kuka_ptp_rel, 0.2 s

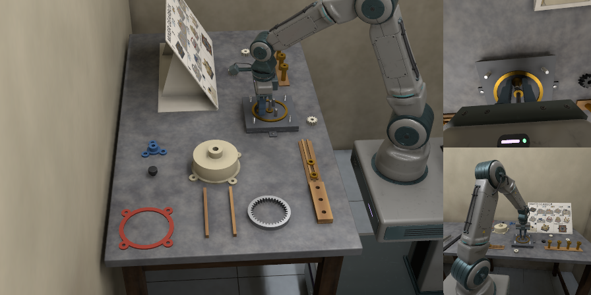R joints 26 18 0 113 0 49 -26, 457 -194 34, 0 0 -100, 1 -100 0, 21. Torso joints 410. Base. Camera 657 1277 1161, -4 -75 -66, -100 5 0

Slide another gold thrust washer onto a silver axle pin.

PTP_REL {A1 -0.06, A2 0.06, A3 -0.09, A4 0.02, A5 0.08, A6 -0.11, A7 0.41}
GRIP(36.2)
